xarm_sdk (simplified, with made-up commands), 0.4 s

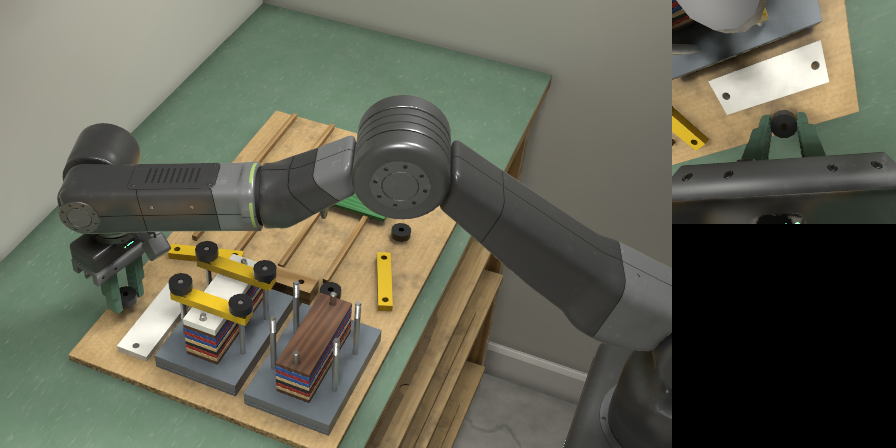R 765 170 49, 0 0 -100, 23 97 0, 28. Base. Camera 153 911 1008, 29 -69 -66, -91 -41 3
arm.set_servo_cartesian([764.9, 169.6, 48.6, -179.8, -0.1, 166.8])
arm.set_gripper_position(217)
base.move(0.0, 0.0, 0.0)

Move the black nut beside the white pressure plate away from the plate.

arm.set_servo_cartesian([767.9, 110.7, 52.6, -179.8, -0.1, 119.2])
arm.set_gripper_position(129)
base.move(0.2, -0.1, 0.0)
